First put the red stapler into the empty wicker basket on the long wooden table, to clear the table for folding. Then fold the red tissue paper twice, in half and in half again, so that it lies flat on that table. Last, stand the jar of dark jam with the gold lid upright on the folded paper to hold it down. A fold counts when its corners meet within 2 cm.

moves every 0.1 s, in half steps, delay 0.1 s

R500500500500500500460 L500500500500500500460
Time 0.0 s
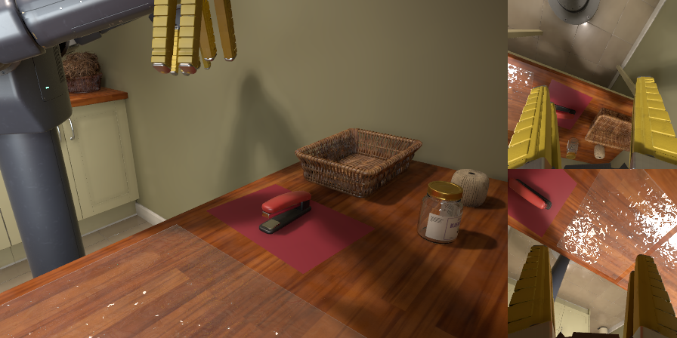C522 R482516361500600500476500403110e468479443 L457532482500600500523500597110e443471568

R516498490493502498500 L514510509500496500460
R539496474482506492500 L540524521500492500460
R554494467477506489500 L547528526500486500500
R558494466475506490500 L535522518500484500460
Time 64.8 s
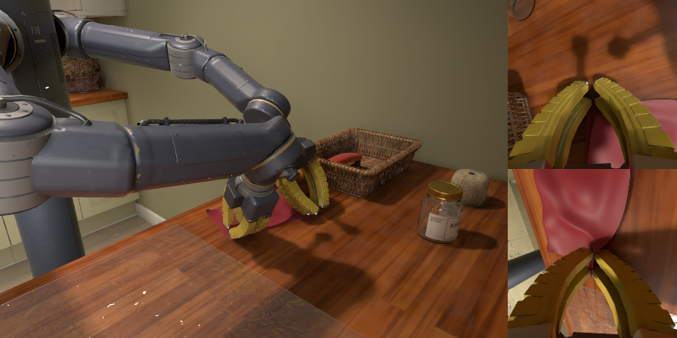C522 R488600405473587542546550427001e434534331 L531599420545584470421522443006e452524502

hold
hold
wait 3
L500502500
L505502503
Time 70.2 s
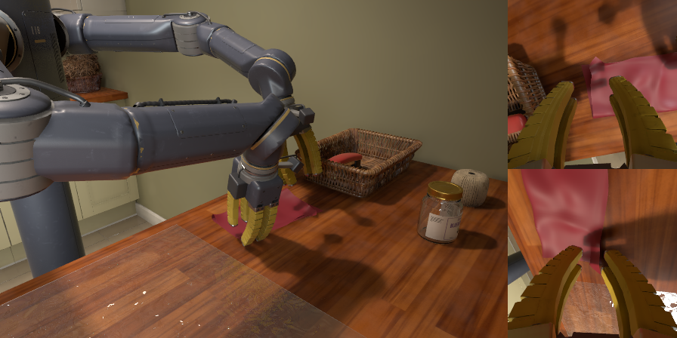C522 R493598399485596524551528419031e435530331 L523585432527593477417510445051e455510512

R506510492471500482500
R511508487475500483500
R516506482480500486500
R519502477488500493500
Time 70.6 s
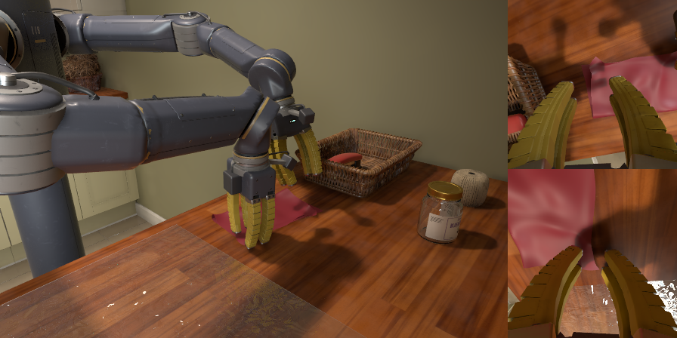C522 R495600397498600504553504415031e437529332 L523585432527593477417510445051e455510512

R522500472
R522500470
R522500472
R521498474
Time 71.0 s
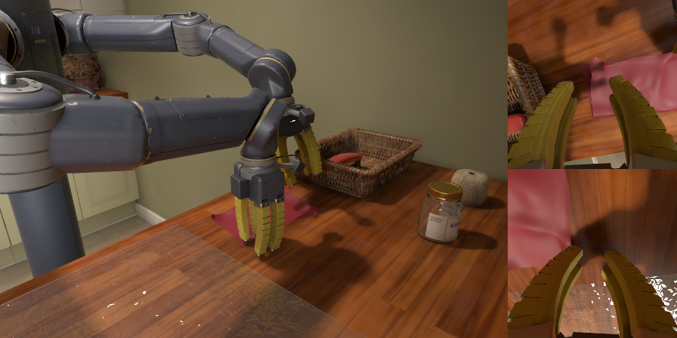C522 R500600391500600500553500415031e438529332 L523585432527593477417510445051e455510512

R519492475
R514478480502500501500
R507464488505500503507
R499454496508498506500
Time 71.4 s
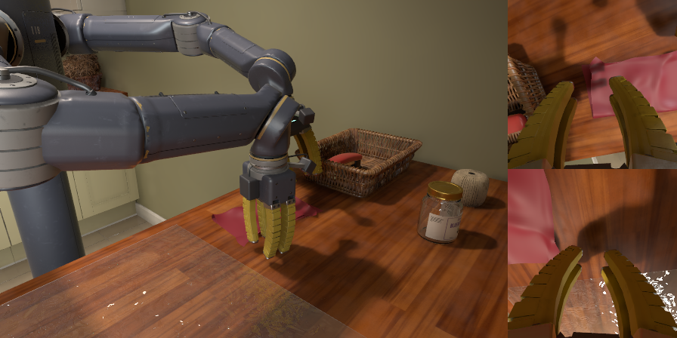C522 R504597386499600502553502415031e437528332 L523585432527593477417510445051e455510512

R493450504510500508524
R487450513512500507500
R479454524510500506500
R479458524507500504500
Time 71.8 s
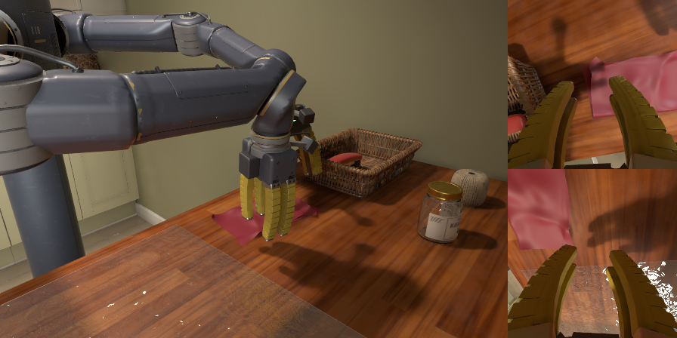C522 R501586388494599509553511416054e436523330 L523585432527593477417510445051e455510512

R482466519
R490480511
hold
hold
